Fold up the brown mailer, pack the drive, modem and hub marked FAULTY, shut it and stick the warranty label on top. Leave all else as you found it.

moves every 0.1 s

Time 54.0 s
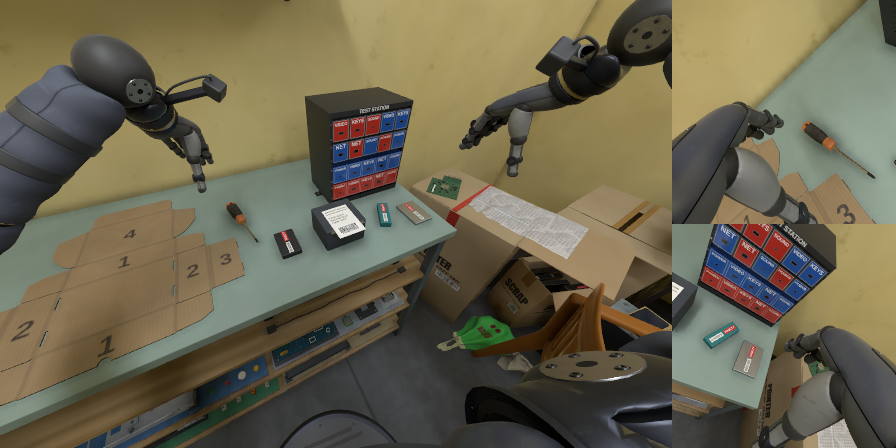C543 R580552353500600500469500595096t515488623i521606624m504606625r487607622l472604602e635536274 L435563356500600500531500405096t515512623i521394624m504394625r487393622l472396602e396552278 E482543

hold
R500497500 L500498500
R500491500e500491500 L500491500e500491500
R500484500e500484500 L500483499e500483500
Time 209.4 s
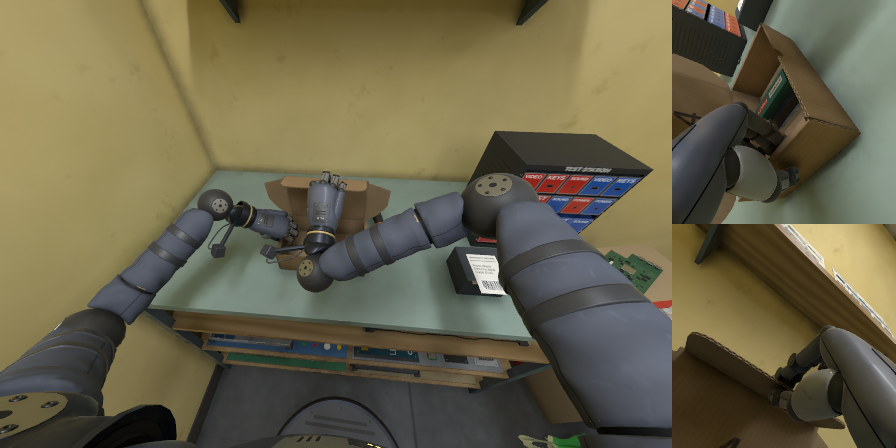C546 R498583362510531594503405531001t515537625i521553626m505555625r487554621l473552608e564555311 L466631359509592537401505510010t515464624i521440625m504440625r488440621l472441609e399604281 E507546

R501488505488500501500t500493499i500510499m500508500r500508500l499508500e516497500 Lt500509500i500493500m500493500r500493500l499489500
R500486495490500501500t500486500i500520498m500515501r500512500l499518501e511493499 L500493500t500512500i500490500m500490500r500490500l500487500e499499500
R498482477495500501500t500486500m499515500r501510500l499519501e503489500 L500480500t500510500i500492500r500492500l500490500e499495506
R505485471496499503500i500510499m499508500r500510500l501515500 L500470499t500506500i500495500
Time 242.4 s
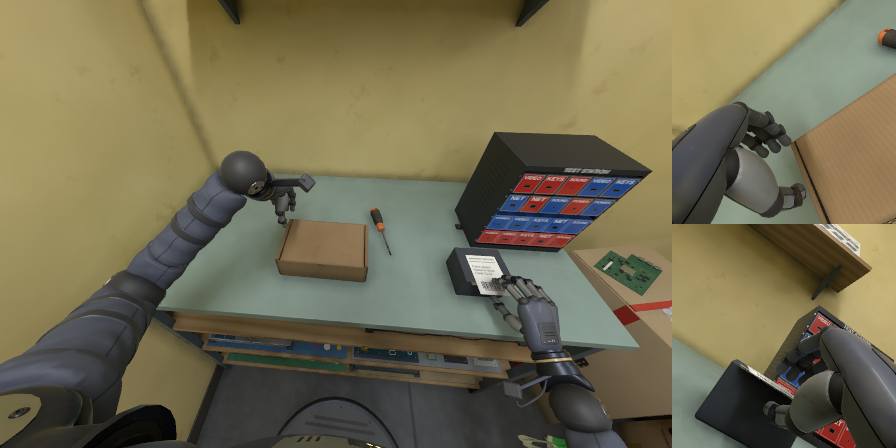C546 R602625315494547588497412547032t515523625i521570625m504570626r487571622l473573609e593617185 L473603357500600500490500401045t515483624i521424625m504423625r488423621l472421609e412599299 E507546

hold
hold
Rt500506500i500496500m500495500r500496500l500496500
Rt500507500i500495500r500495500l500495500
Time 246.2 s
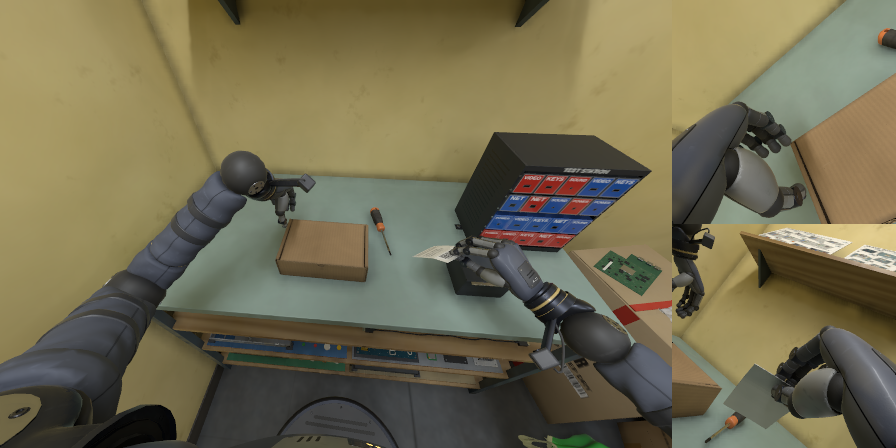C546 R571600322450554568468416544000t515543624i520554625m504553626r488547620l473551609e635589210 L473603357500600501490501401045t515483624i521424625m504423625r488423621l472421609e412599299 E507546

R470497516497483499500e510495547
R471497516497483499500e504501545
R470497517498483499500e499505547
R467497518498482499500e495507550
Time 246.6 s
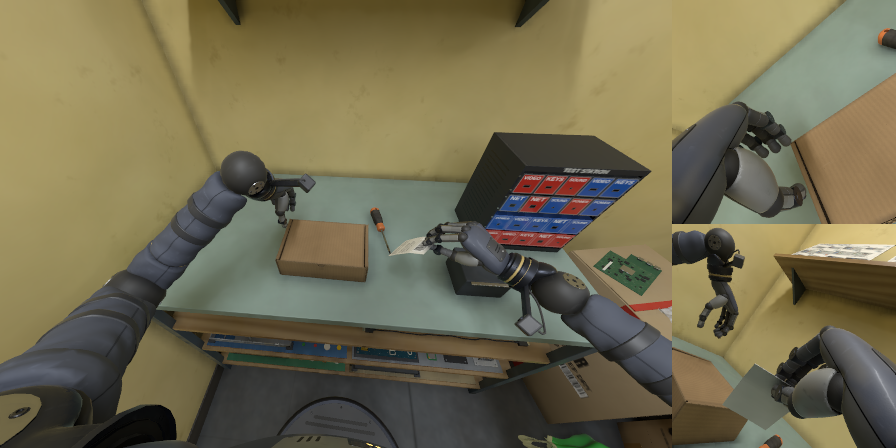C546 R556599330434558549455418536000t515543624i520554625m504553626r488547620l473551609e637589230 L473603357500600501490501401045t515483624i521424625m504423625r488423621l472421609e412599299 E507546

R466497518497482499500e490509551
R466497518497482499500t502513495i500491497e485509552
R466497519497482499500
R466496519498482499500
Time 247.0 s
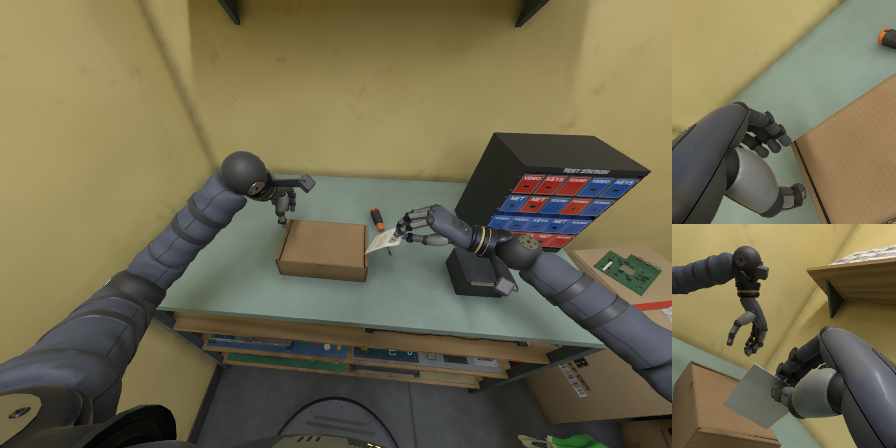C546 R541598337425560527445420526000t515543624i521554625m504553626r488547620l473551609e631593252 L473603357500600501490501401045t515483624i521424625m504423625r488423621l472421609e412599299 E507546

R466496518498482499500
R466497518497482499500
R466497519497482499500
R466497519498482500500
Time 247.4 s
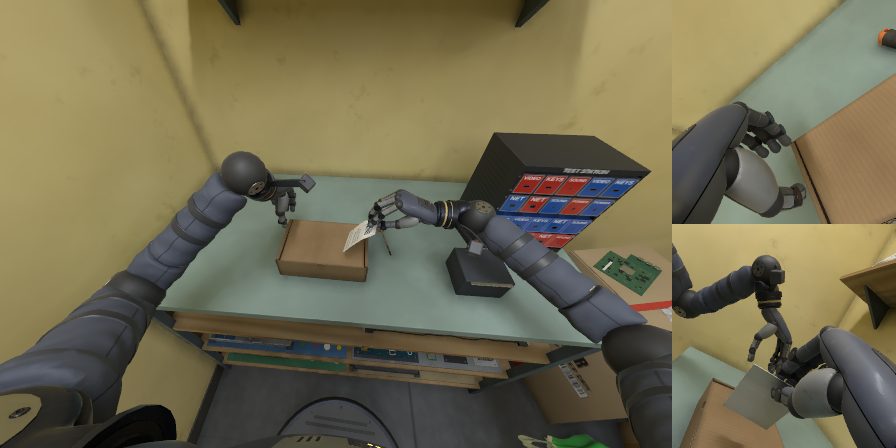C546 R529597343422562506439422515000t515543624i521554625m504553626r488547620l473551609e618594275 L473603357500600501490501401045t515483624i521424625m504423625r488423621l472421609e412599299 E507546

R462500518498487500500
R457505518499493499500
R453509517
R452510517
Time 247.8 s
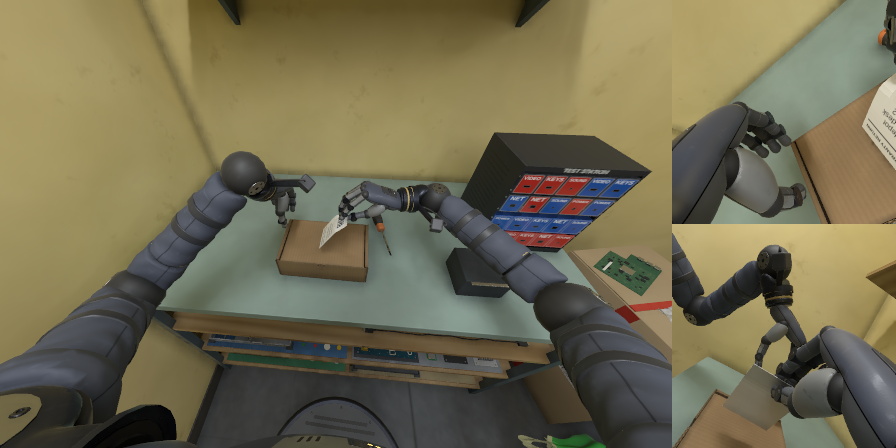C546 R511598350422562491437422506000t515543624i521554625m504553626r488547620l473551609e601593290 L473603357500600501490501401045t515483624i521424625m504423625r488423621l472421609e412599299 E507546

R466507512
R486503505
hold
hold
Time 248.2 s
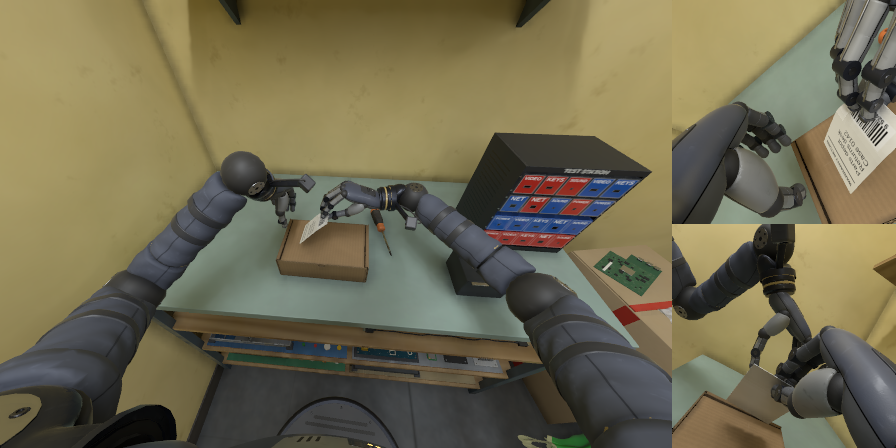C546 R500600354422563492437423506000t515543624i521554625m504553626r488547620l473551609e594594294 L473603357500600501490501401045t515483624i521424625m504423625r488423621l472421609e412599299 E507546

hold
hold
R500509500
R502518500
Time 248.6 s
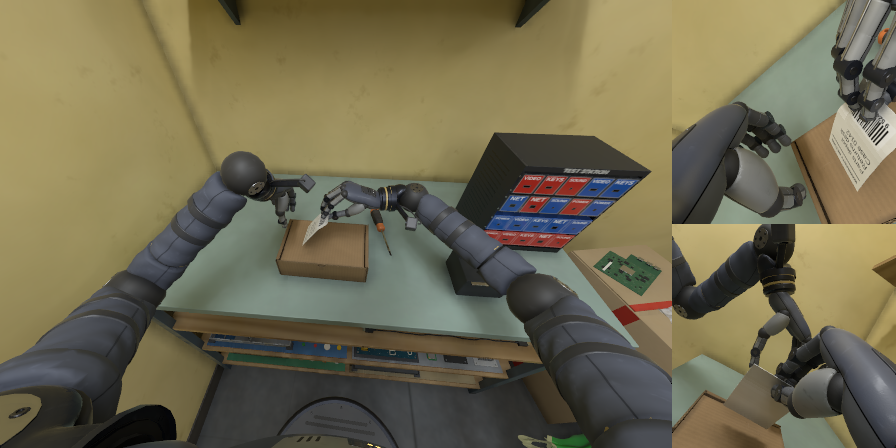C546 R500602354422563492437423506000t515543624i521554625m504553626r488547620l473551609e594594293 L473603357500600501490501401045t515483624i521424625m504423625r488423621l472421609e412599299 E507546

R508520499
R514517498 L503502500
R517518498 L514512498
R516521498 L527523497
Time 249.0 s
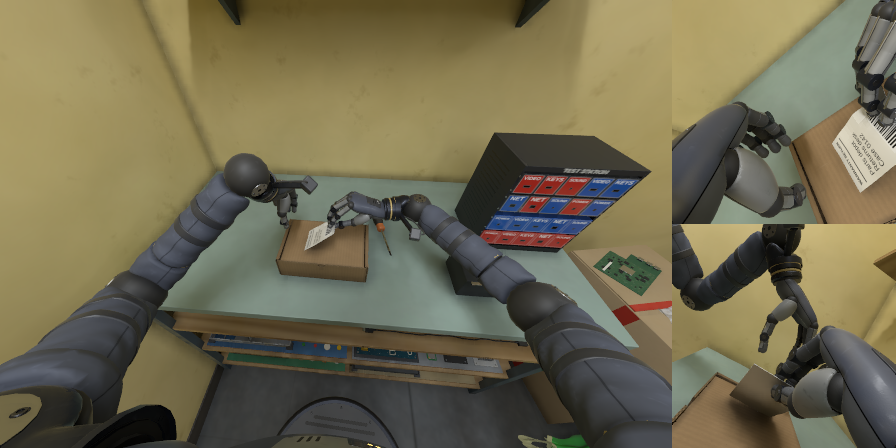C546 R504609354422562492437423506000t515543624i521554625m504553626r488547620l473551609e595597291 L474604357500600501490501401045t515483624i521424625m504423625r488423621l472421609e413600299 E507546

R514523499 L534528496
R511522499 L533529496
R506516499 L526528497
R502510499i499490496 L518525498500500500500
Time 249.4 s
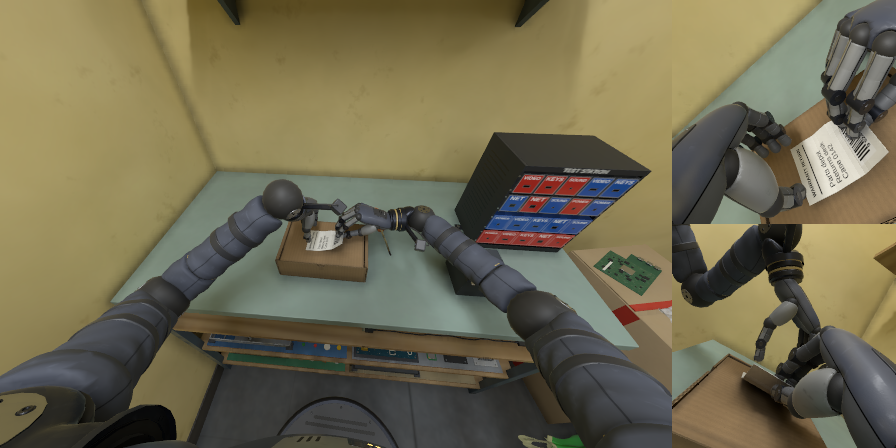C546 R509618353422562492437422506000t515543624i521554625m504553626r488547620l473551609e595600289 L487616355500600500490500401045t515483624i521424625m504423625r488423621l472421609e421606299 E507546

L509520499
L503515499
L500508500
hold
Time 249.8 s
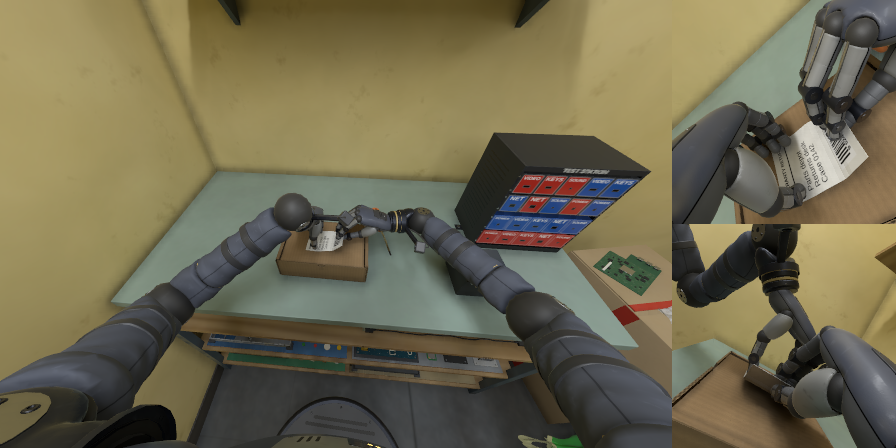C546 R509620353422562492437422506000t515543624i521554625m504553626r488547620l473551609e595601289 L491623355500600501490501401044t515483624i521424625m504424625r488423621l472421609e423609297 E507546

hold
Rt501506498i500495498m500497499
Rt499500500i500499500m500499500
Rt500499500i500502500m500502500r500502500l500502500
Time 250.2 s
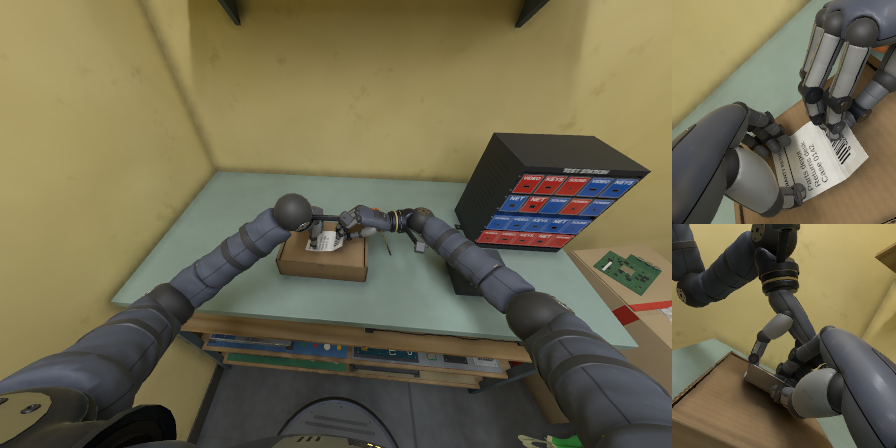C546 R509620353422562492437423506000t515542624i521554625m504554626r488547620l473551609e595601289 L491623355500600501490501401044t515483624i521424625m504424625r488423621l472421609e423609297 E507546

Rt500497500i500503500m500503500r500503500l500503500 Li500499501
R500501501t500496500i500504500m500504500r500505500l500505500 Lm499500501
Rt500490500i500508500m500508500r500508500l499511500
Rt500488500i500506500r500509500l500510500
